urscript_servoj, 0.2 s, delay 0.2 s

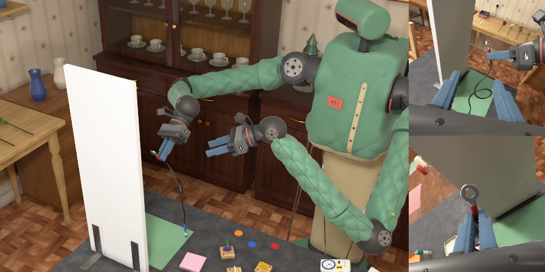R joints 28 68 -19 126 -136 64 62, 756 -430 375, 83 8 -55, -12 -94 -31, 8. L joints 52 5 -44 113 -137 71 8, 718 -253 456, 42 -81 -41, -89 -45 -5, 50. Torso joints 744. Camera 1800 454 1289, -71 -48 -52, -57 82 1
servoj([0.4826, 1.1782, -0.3377, 2.1971, -2.3758, 1.1111, 1.0816]) # right
rq_move(237) # right
servoj([0.9042, 0.0909, -0.7738, 1.9730, -2.3838, 1.2461, 0.1410]) # left
rq_move(140) # left
set_torso([0.744])

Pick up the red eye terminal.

servoj([0.5411, 1.1829, -0.3719, 2.1731, -2.4752, 0.9216, 0.7990]) # right
rq_move(255) # right
servoj([0.8325, 0.0483, -0.8359, 1.9221, -2.5009, 1.1811, 0.1756]) # left
